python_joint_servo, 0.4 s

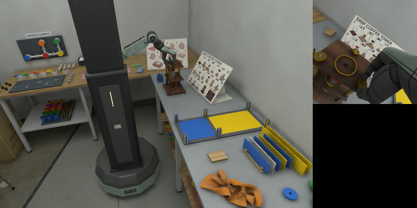R joints 93 -4 119 2 -78 -3, 86 -457 262, 0 0 -100, 1 -100 0, 11, tips 18 35 149, 21 76 151, 9 54 84, -13 50 74. Torso joints 837. Base. Camera -1389 -131 885, 83 -11 -54, -18 -98 -7
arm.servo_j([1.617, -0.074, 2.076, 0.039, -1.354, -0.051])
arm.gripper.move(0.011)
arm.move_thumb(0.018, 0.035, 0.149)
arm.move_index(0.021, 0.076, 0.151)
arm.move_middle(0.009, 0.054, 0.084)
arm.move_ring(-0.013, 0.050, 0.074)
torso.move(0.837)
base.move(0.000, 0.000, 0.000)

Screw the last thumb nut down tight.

arm.servo_j([1.616, -0.074, 2.076, 0.038, -1.355, -0.050])
arm.gripper.move(0.017)
arm.move_thumb(0.015, 0.031, 0.148)
arm.move_index(0.026, 0.079, 0.150)
arm.move_middle(0.008, 0.053, 0.083)
